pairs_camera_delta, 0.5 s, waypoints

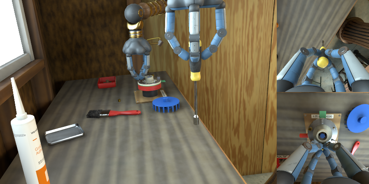R 4 -77 1243, 8 94 32, -65 29 -70, 6, tips 0 -12 178, 12 0 179, 0 13 178, -15 0 178. L 141 -96 657, 8 94 32, 21 -33 92, 26, tips 0 23 177, 22 0 178, 0 -23 178, -21 0 177. Base. Camera 1383, -9 -94 -32

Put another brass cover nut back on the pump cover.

R: position x=+1 y=+1 z=+1 rotation rx=+0.1 ry=+0.1 rz=+0.1 grip=-6 thumb thumb_x=+0 thumb_y=+5 thumb_z=-3 index index_x=-9 index_y=+0 index_z=-5 middle middle_x=+0 middle_y=-8 middle_z=-5 ring ring_x=+9 ring_y=+1 ring_z=-5 | L: position x=+0 y=+0 z=+0 grip=-15 thumb thumb_x=+2 thumb_y=-15 thumb_z=-9 index index_x=-18 index_y=-3 index_z=-9 middle middle_x=+1 middle_y=+24 middle_z=-15 ring ring_x=+15 ring_y=+1 ring_z=-8 | base forward=+0 left=+0 turn_left=+0.0
